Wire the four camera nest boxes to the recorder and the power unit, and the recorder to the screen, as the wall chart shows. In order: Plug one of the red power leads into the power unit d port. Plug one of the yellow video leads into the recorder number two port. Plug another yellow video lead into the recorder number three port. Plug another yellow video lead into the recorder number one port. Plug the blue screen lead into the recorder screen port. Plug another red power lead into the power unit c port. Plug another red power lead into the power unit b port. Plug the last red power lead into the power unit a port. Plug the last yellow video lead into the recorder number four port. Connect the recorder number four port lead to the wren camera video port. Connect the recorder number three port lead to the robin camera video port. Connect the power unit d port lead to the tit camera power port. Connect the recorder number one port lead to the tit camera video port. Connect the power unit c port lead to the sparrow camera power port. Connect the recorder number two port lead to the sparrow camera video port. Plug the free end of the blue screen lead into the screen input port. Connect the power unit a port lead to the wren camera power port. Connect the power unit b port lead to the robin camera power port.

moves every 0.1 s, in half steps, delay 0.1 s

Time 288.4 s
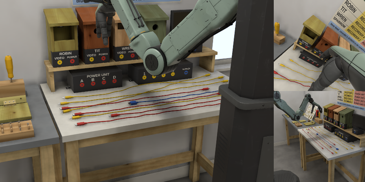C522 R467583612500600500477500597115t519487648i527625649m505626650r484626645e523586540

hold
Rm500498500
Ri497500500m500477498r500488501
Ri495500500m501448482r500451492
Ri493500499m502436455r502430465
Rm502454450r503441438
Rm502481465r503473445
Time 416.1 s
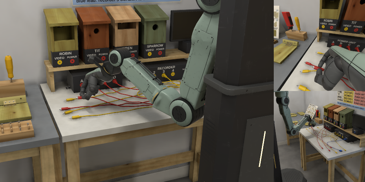C522 R444645597455585474467511594000t522542629i525567631m508554576r486552568e543626533

B515500500
R503494494
hold
B501500500
B504500500
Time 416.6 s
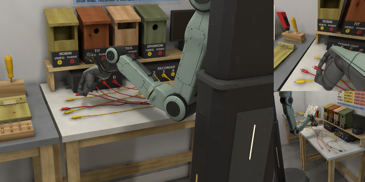C522 R442645602454585474467511594000t522542629i525567631m508554576r486552568e542626536

B505500500
B505500500
B506500500
B507500500
B507500500
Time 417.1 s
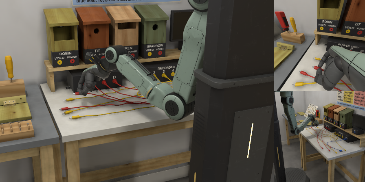C522 R441645605454585474467510594000t522542629i525566631m508554576r486552568e540626539

B508500500
B509500500
B510500500
B510500500
B510500500
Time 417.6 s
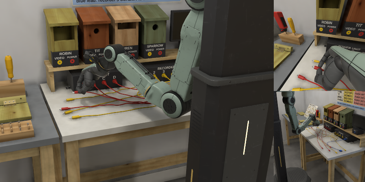C522 R439645609454585474467511594000t522542629i525566631m508554576r486552568e539626544

B510500500
B510500500
B510500500
B511500500
B511500500
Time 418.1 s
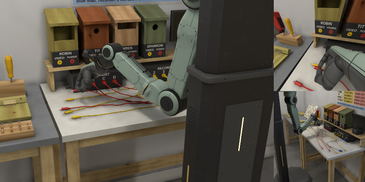C522 R437645615454585474467511594000t522542629i525566631m508554576r486552568e536626550

B510500500
B509500500
B509500500
B509500500
B508500500
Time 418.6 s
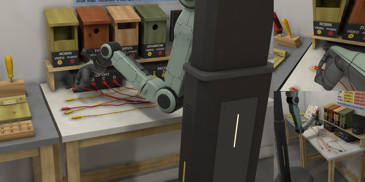C522 R435645620454585474467511594000t522542629i525566631m508554576r486552568e534626554

B507500500
B506500500
B505500500
B505500500
B504500500
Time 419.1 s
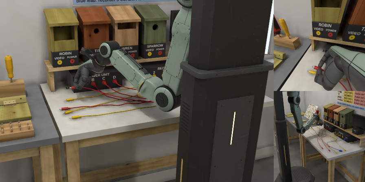C522 R434645623454585474467511594000t522542629i525566631m508554576r486552568e533626558

B502500500
B501500500
hold
B501500500
B502500500
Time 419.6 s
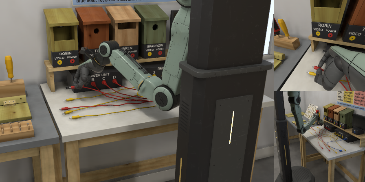C522 R433645624454585474467511594000t522542629i525566631m508554576r486552568e533626558

B503500500
B503500500
B503500500
B504500500
B505500500
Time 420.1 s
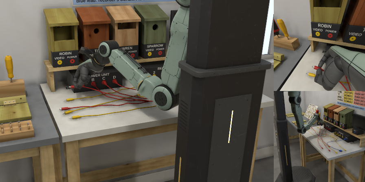C522 R433645625454585474467511594000t522542629i525567631m508554576r486552568e533626559

B505500500
B505500500
B504500500
B504500500
B503500500
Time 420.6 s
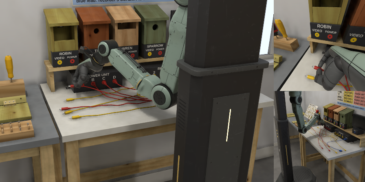C522 R432645628455585474467511594000t522542629i525567631m508554576r486552568e531626562

B502500500
hold
hold
hold
hold
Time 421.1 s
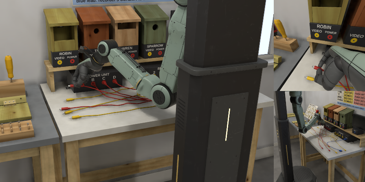C522 R431645629454585474467511594000t522542629i525567631m508554576r486552568e531626563

hold
hold
hold
hold
hold
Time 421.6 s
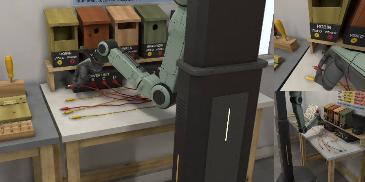C522 R431645629454585474467511594000t522542629i525567631m508554576r486552568e531626563

hold
hold
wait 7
R500496500
R500488500e500488500
R500474500e500472500
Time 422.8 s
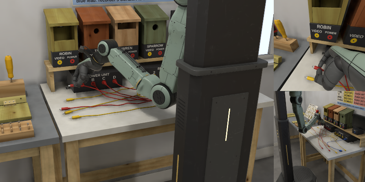C522 R431644629454585474467511594000t522542629i525567631m508554576r486552568e531626563

R500460500e500462500
R500450500e498460502
R500450500e498460502
R500458500e500460500
R500462500e500460500
